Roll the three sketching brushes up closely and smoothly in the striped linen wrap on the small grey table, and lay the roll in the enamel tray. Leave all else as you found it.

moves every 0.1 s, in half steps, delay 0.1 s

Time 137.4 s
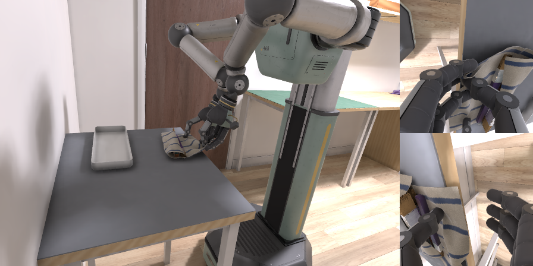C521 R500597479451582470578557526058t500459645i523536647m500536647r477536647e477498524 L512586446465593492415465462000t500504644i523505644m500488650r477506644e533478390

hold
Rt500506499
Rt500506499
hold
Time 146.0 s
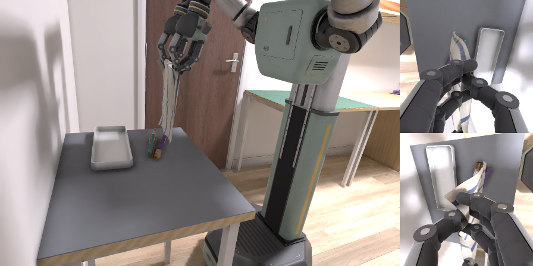C521 R471520467473596488588529537000t500494645i523496644m500509649r477494644e490432546 L485520434473596489412470463000t500504644i523505644m500488650r477506644e554431391

B500505500
B500516500
B500529499
B500541499
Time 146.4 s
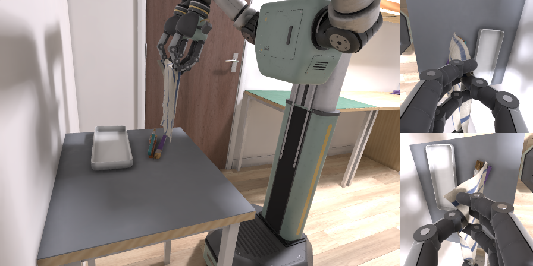C521 R471520466473596488588529536000t500494645i523496644m500509649r477494644e491432544 L485520433473596488412471464000t500504644i523505644m500488650r477506644e555431388

B500551499
B500559499
B500562499
B500562499
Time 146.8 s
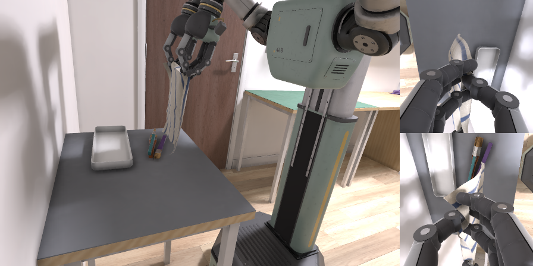C521 R480520445473596488588529536000t500494645i523496644m500509649r477494644e499432524 L494520412473596489412470464000t500504644i523505644m500488650r477506644e563431368

B500562498
B499557498
B499551499
B500541500
